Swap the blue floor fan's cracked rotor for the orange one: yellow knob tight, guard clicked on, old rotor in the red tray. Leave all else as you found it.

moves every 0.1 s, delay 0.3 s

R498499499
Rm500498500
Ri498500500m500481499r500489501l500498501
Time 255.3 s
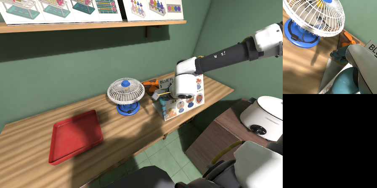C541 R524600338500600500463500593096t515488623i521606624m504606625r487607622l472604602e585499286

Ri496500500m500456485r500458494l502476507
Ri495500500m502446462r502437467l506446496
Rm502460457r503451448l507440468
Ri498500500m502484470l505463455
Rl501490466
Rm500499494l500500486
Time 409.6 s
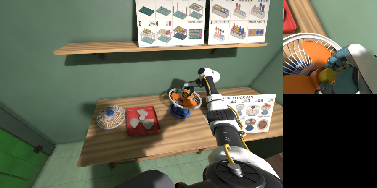C539 R590625399500600500429500570028t515524624i523566626m506566626r490540566l479539560e585588309

R499497498500534499500t505540482i497481493m499480491r500500497l501501497
R499497498500540500500t505536485i497483494m499482492r500500497
R499497498501541501500t504532488i497485495m500484494r500500497l500500498
R499498498501542500500t503529489i497486495m501485494r500500497l500500498
R498498499500547500500t502526491i498487496m501487495l500500498
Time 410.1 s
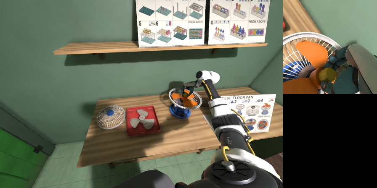C539 R590625399501600499450501586023t515527624i524565625m505565625r490540562l479539556e591592302

R499498499500553500500t502523493i499487497r499501498l500501498
R499498499500557500500t502522493i499488497m500488495
R499498499500558500500t502521494i498489497r500501498l500501499
R499498498500558500500t501520494i498490497m500490496r500501499l500501499
R499498498499558499500
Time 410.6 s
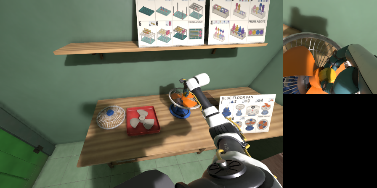C539 R590625399500600500528500596024t515527624i524566625m506565625r490540558l479540552e586602299

R498498498499551499500t502521494r500501499
R498498498499544499500t502524493i498489497m500489496r500501499
R499498498499538500500t503526492i498488496m499487495r500502499
R499498498499529500500
R498498498500515500500t503525492
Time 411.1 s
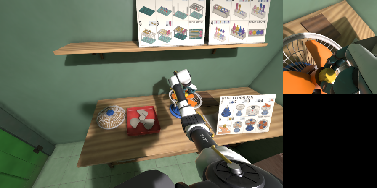C540 R591625399500600501596500529024t515526624i524565625m506565625r490542556l478541551e559602314

R498498497500505500500t502513497i499494499m500494498r500499500
Rt500499500i500499500m501500500r500499500
R499498498500492500500t500497500i500502500m501502500
R499498498500478500500t499496500i500503500m500504500
R499498498500467500500t500495500i500505500m500506500r500499502l500499501
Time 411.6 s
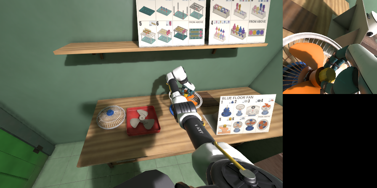C540 R590625399500600500599500488024t515527624i524566625m505566625r490543556l478541551e550591323

R499498498500461500500t500497500i499504500r500497503l500498505
R500498498500453500500r500499506l500499504
R500498498500446500500m500500499r500499504l500499503
R500498498500443500500r500500503l500500502
R500498499500443501500r500500502
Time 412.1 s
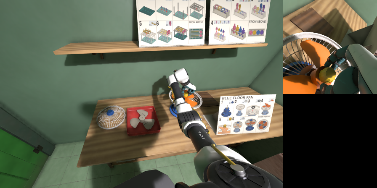C540 R590625399500600500596500528036t515521624i524572626m506572626r490541558l478540553e558602315

R499497499500442501500r500500502l501500502
R499497499500444501500r500500502
R499497499501450501500r500500502l500500502
R499497499501455502500r500500502l500500502
R500497499500458502500
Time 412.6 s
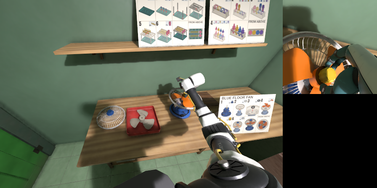C539 R590625399501600499529501596037t515521624i523572626m506572625r490540563l478539557e585603299

R501497500500459501500
R500498500500460501500t500504500i500496500m500497500
R498498499500472500500t500505500i500494500m500496500
R497498498501487500500t500505500i500494500m500496500
Rt500499500i500495500m500496501
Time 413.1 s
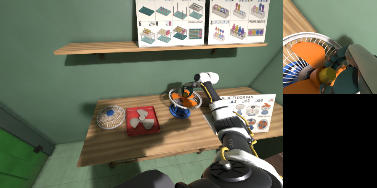C539 R590625399501600499449501586037t515521624i523572626m506572625r491540566l479539559e591592302

R500498497500500500500m500496501
Rt500501500i500498499m500498500
Rt501515496i499491497m500494497r500500499l500500499
R500498498500501500500t503531490i498484495m500487494r500500497l500500497
R500498498500513500500t505542482i497478492m499482491l501500497
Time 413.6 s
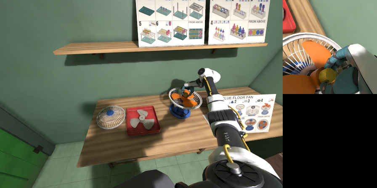C539 R590625399500600500429500571029t515523624i524566626m506567626r491540566l479539559e586589308

R500498498500528499500t505540483r500500497
R500498498501537499500t504539483r500500497l501501498
R500498498501540500500t504536485i497480493m500483493l500500498
R499498498501542500500t503532488i498482494m501485494r499500497l500500498
R499498498500543500500t503525491i498485495m501489495r499500497l500500498
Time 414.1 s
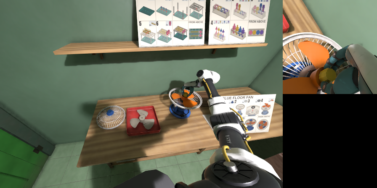C539 R590625399500600499444501583023t515526624i524564625m505565625r491540563l479539556e589591304

R499498498500548500500t503522493i498487496m500490496l500501498
R499498499500554500500t504519495i497489497m499491497r500501498l500501498
R499498498500557500500t504517496m499490497
R499498498500557500500t503516496m500491497r500501499l500501499
R499499498499556499500m500491497r500501499l500501499
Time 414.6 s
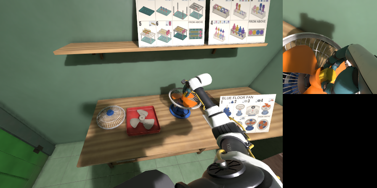C539 R590625399500600500516500599024t513527624i525565626m507567625r490540558l479540553e589600297

R499498498499554499500t502518495
R499498497499548499500t503519494r500501499
R499498497499544499500t503521494i498488496m499490496r500502499
R498498497499532500500i498487496
R498498497500516500500t503522493
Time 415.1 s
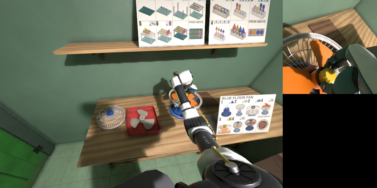C540 R590625399499600501592500540025t515526624i524565626m507566625r490541557l478542551e562604312

Rt501510497i499494498m500495498
R498498497500499500500t500499500i499500500m501500500r500499500
R498498498499489500500t500497500i500502500m500502500
R498498498499475500500t500496500i500504500m500504500
R499498498500465501500t500495500i500507499m500505500r500499502l500499502
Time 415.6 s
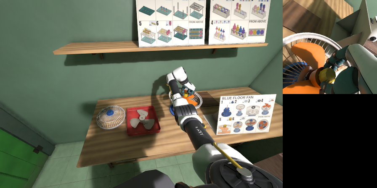C540 R590625399500600501600500495025t515526624i524565626m506566625r490543556l478542551e551594321

R500499498500457501500t500498500i499506499r500499503l500499503
R500499499500450500500i499503499m500502500r500499507l501497504
R500498499500445500500r500499506l501499505
R500497499500444501500i500499500
R499497498500443501500r500500502l500500503
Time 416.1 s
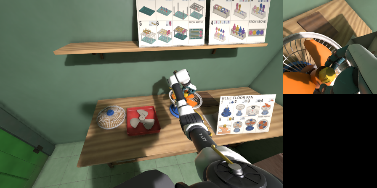C539 R590625399500600500592500539037t515520624i524573625m507572626r490541558l478541553e561604313

R498497498500444501500r500500502
R498497499501447501500
R499497500501453501500r500500502l500500501
R500497500501457501500
R500497500500459501500
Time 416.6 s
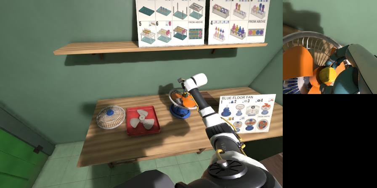C539 R590625399501600499518501598037t515521624i524573625m507573625r490540564l479539558e588601298

R500497500500460501500
R498498499500465501500t500505500i500492500m500495500
R498498499500480501500i500491500
R498498498500493500500i500496500m500495500
Rt500499500m500495500
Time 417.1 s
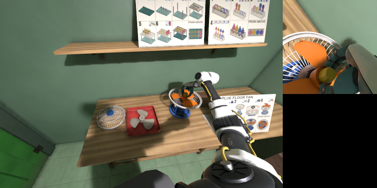C539 R590625399501600500443501582037t515521624i524573625m507573625r490540566l478539559e589591304

Rt501513497i499495499m500494498r500500499l501500499
Rt503530490i498486496m499487494r500500497l501500497
Rt503532488i498484495m499486493
R500498498500506500500t503531489m499485494r500500497l501500497
R500498498500521500500t503529489m500486494r500500497
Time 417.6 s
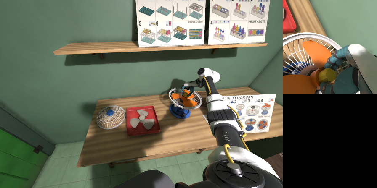C539 R590625399500600500429500571027t515525624i524566625m507566626r490540566l479539559e585589309

R500498498500534500500t503530489i498485495l500500498
R499498498501540500500t504531489i498484495m499485494r499500497l500500498
R499498498501541500500t503525492i498487496m499488495l500500498
R499498498500543500500t504526491i497487496m499487495r500500497l500501498
R499498499500547500500r500501497l500501498
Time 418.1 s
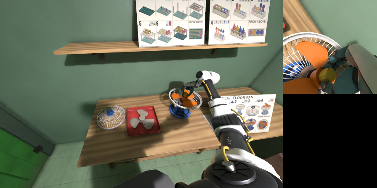C539 R590625399500600499450501587023t515527624i524565625m507566625r491540561l479539555e591592302

R499498499500552500500t503523492m500488495
R499498499500554499500t502522493i498487496l500501499
R499498498500551499500t502521493i498488496m500489495r500501499
R498498498500533499500t502521494m500489496l500501499
Rr500501499
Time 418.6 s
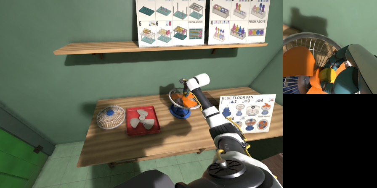C539 R590625399499600500528500596024t515527624i524565625m506566625r490541557l479540552e587602298

R500498497499502500500t505521493m499488495r499501499
hold
R500498497499502500500t506523493i498487496m499487495r500501500
R499498498500510500500t506527491i498485495m500485494
R499498498500518500500t506529490i497484495
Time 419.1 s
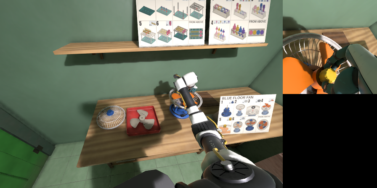C540 R590625399500600501569500572024t513527624i524565625m507567625r490542556l478542551e573607305

R499498498500523500500t507528490
R499498498499524500500t507527491i497485495
R499498497499524500500t508525491i497486495m498486494
R500498497499523500500t510524493i497487496
R499498496500515500500t511522493i497488496m499487495
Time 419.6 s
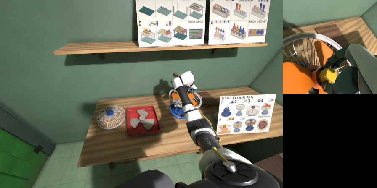C540 R590625399500600501583500556023t512527624i524565625m507567625r490543556l478542551e566606309

Ri498489496
Rt511520494m500488495
R499498496499501500500t511520494m499488495
Rt511521494
R499498497
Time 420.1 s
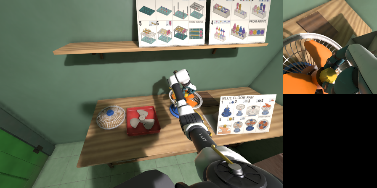C540 R590625399500600501596500530024t511527624i524565625m507567625r490543556l478542551e559603314

Rt512523493i497487496m499486495
R499498497500505500500
R499498497500508500500
R499498497499507500500
hold
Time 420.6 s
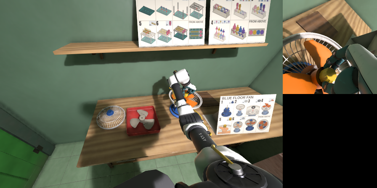C540 R590625399500600500596500529024t512527624i525565625m507567625r490543556l478542551e558602314

Rt514522493
hold
Rt512516496i497491497m499490496
Rt504505499i499497499m500496499
Rt500499500i500501500m500501500
Rt500497500i500503500m500503500
R499498497t500495500i500504500m500505500
Rt503492500i499508500m500507500r500499502l500499504
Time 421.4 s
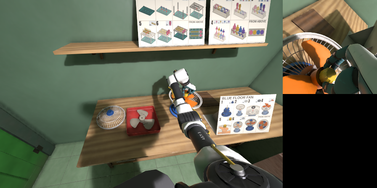C540 R590625399501600500597499523025t511527624i525565625m507568626r490543556l478542551e556601315

Rt503495501m499504500r500498506l500499503
Rt503498500i499504500r500499504l501498505
R499496499t502496500i499504500m499504499l500500503
R499488499r500500502l500500503
R499479499m500503500l500500503
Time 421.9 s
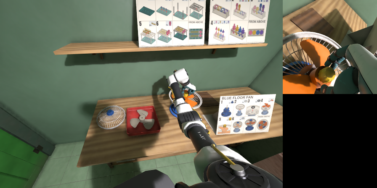C539 R590625399500600500598500522040t513519624i525574625m507575626r490542559l478541553e556601316

R500473499r500500502l500500502
R499474499r500500502l501500501
R499483498r500500502l501500501
Rr500500502
Rl500499501
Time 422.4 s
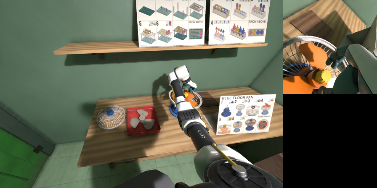C540 R590619399500600500598500522048t515515624i524578625m506579625r490541563l478540558e556598318

Rr500499501
Rr500499501
hold
Rt500499500i499502500m500499499
Rt500493501i498509501m499489495
Rt500484501i495518501m499474480
Rt500478499i494520499m500469462
Rt501480498i494517497m501479458
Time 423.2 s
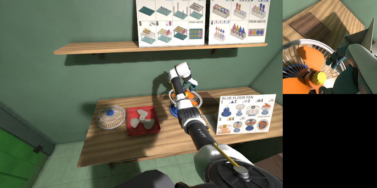C540 R590615399500600500598500522048t515515624i523578625m506579625r490540566l478539560e556597319

hold
Rt500495499
Rm500500496
Ri500501500
Rm500500499
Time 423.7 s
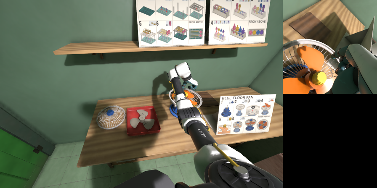C540 R590615399500600500598500522070t515489623i516604624m506544578r490540566l478539560e556597319

hold
R499497499t500503501i500496501
R495494500501498500500t500512502i500488502
R489489500501495501500t500511501i500487501
R486489500500494501500t500512500i500487500
R485491501500494501500t500509500i500489500
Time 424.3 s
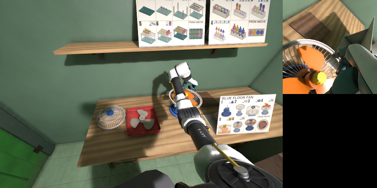C540 R590615399500600500598500522071t515488623i515605624m506544574r490540566l478539560e556596319

R477493503501492501500t500510500i500494500
R467493505501488502500t500505500i500496500
R455494506501485503500t500503500
R448496507501482504500t500503500i500495500
R444500507500481505500t500501500i499500500
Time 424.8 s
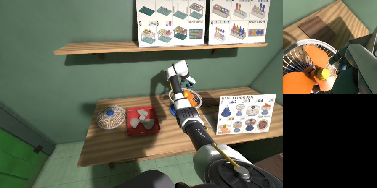C539 R583611401499600500595501532043t515507625i515585625m506544574r490540566l478539560e553597319

R443504506500481506500t500501500
R444506505501482507500i500502500
R444508503501482507500
R444510502501482508500
R444512501501482508500
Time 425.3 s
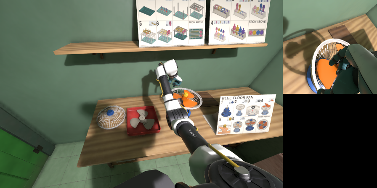C539 R556611405491600499580507559038t515510625i515583625m506544574r490540566l478539560e541600319

R445514499501482508500
R444515497501482509500
R445515495501483510500
R446515494501484510500
R447517492501484510500
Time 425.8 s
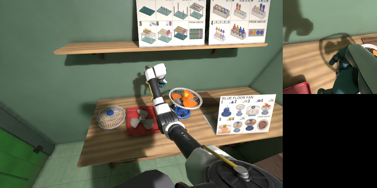C539 R527618406479598496555516582038t515511625i515583625m506544574r490540566l478539560e530603316

R447517491501484510500
R446517489502484511500
R447516488503484511500
R447517486503484512500
R448516485503485512500
